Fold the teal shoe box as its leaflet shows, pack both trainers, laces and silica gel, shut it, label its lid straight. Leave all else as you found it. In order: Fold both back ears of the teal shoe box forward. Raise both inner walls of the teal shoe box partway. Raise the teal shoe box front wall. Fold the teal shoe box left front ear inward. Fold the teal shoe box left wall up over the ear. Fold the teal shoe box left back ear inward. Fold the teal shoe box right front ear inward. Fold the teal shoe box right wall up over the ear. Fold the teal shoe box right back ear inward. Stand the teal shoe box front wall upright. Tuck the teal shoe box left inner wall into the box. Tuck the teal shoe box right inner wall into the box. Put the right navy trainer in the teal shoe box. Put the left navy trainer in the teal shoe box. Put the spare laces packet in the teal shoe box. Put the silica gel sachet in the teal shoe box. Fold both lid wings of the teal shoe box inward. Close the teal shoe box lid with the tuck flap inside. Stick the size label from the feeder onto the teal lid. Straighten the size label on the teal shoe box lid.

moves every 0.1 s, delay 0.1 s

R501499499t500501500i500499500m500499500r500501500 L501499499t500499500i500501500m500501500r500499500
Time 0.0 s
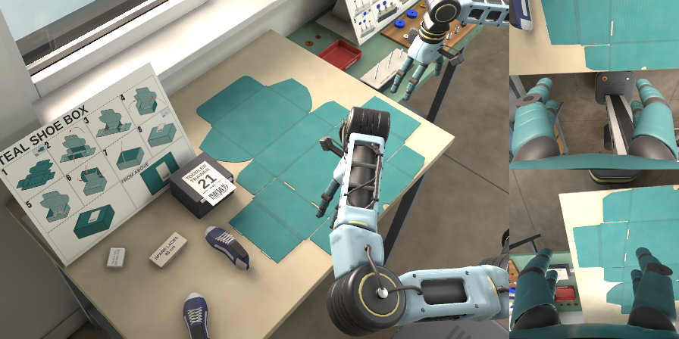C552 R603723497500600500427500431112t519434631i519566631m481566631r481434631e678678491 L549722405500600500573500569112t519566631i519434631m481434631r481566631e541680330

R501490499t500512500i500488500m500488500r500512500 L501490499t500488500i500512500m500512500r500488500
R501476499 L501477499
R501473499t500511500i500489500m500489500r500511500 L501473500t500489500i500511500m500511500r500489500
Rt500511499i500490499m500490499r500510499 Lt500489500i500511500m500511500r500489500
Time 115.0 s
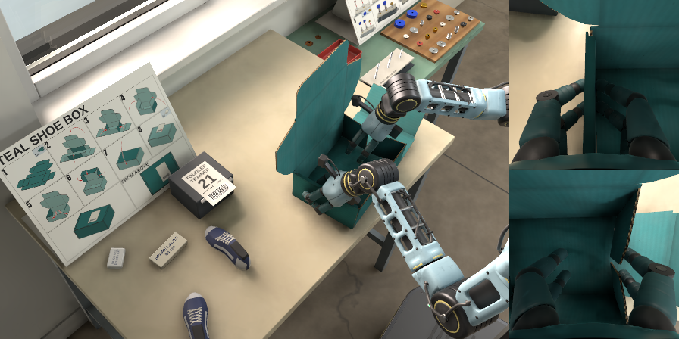C552 R572754472479597515560500580073t518455631i519545631m481545631r481455631e657719470 L538762435450580533559504581006t518509629i519487630m481488630r481510628e598730349

R518451525499500501500e507489520
R522455534496501505500e518491521
R527465545494501508500
R533476552491502511500
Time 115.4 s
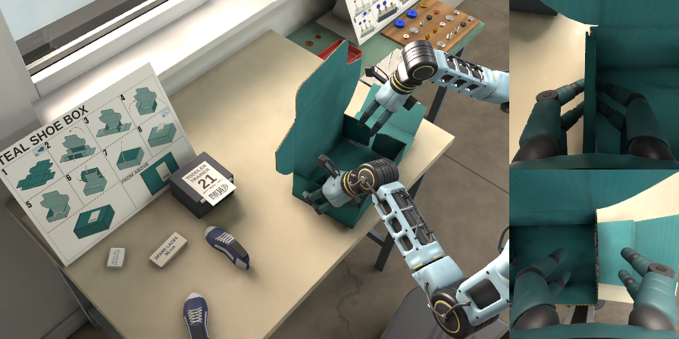C552 R579738482475596513560505580073t518455631i519545631m481545631r481455631e661716477 L538762435450580533559504581006t518509629i519487630m481488630r481510628e598729349

R536481555490502513500
R538488556488503516500
R539496555486504518500
R540507553486505521500
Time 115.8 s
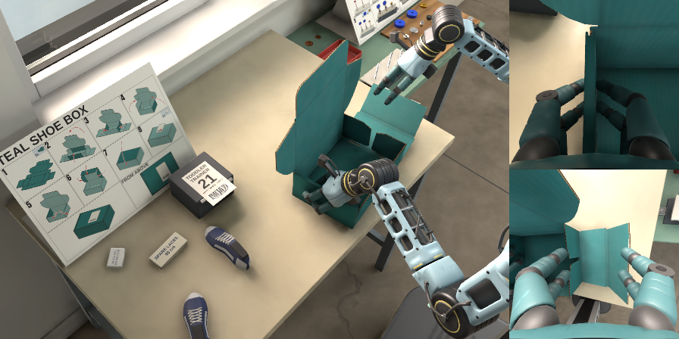C552 R591732502459591500559526576073t518455631i519545631m481545631r481455631e677714482 L538762435450580533559504581006t518508629i519487630m481487630r481509628e598729349

R540517550486506523500
R537531544489507524500
R531542536492507524500 Lm500504499r500495497
R519554520498508522500
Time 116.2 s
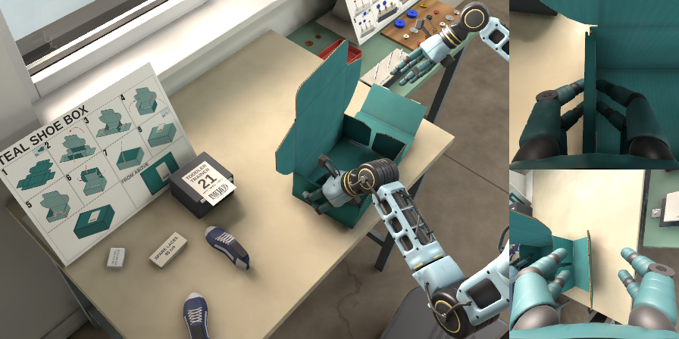C552 R604739519435575489552555566073t518455631i519545631m481545631r481455631e693716477 L538762435450580533559504581006t518508629i519486630m481487630r481509628e598729349

R508557504502508518500
R501543495503506510500
hold
R499506497501501501500
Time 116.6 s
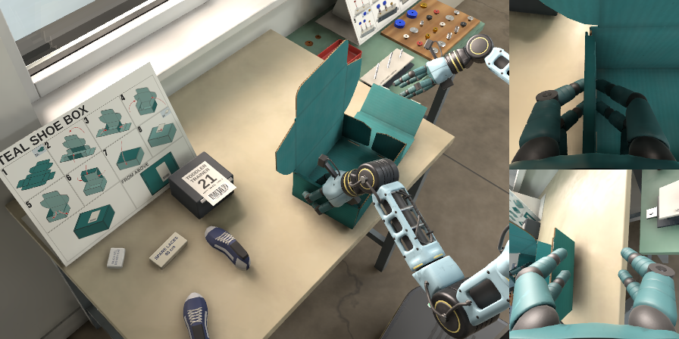C552 R607756522421561495545564562073t518455631i519545631m481545631r481455631e696722464 L538762435450580533559504581006t518508629i519486630m481487630r481509628e598729349

hold
hold
R492497488
R485493479
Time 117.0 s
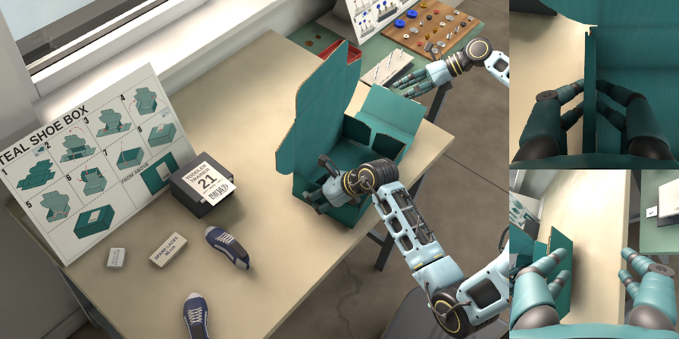C552 R607756522420560495545564562073t518455631i519545631m481545631r481455631e696723463 L538762435450580533559504581006t518508629i519486630m481487630r481509628e598729349

R481484474
R482476475
R481474473497500502500
R479478471494500504500
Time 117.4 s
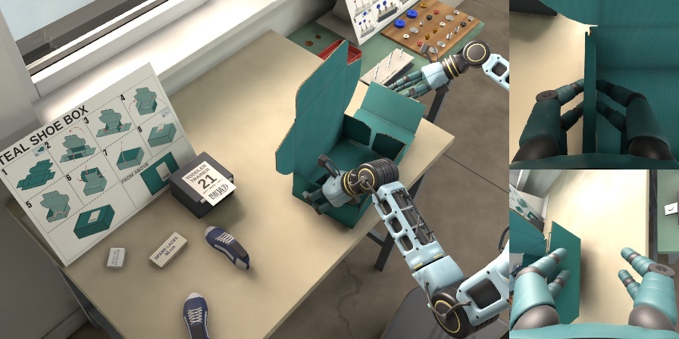C552 R600751514420560496545564562073t518455631i519545631m481545631r481455631e696724460 L538762435450580533559504581006t518508629i519486630m481487630r481509628e598729349

R477485468491499507500
R476491467490499508500
R476497466490500508500r500500501
R475502465490500508500
